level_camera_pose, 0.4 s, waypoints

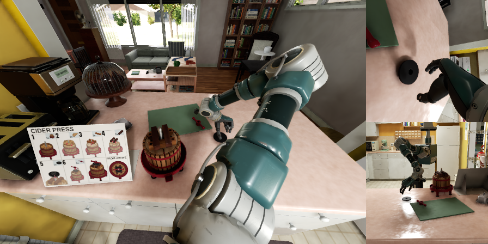R 237 516 479, 28 87 -40, 74 7 67, 68, tips 15 5 124, 23 88 125, 6 88 125, -10 40 66, -21 39 60. Base. Head -61 41. Camera 591, 0 66 75, 100 0 0
R559629370528587460574507567068t500500500i500500500m500500500r500500500l500500500 B500500500 E500500

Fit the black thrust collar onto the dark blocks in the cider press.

R558629371535588468536519591068
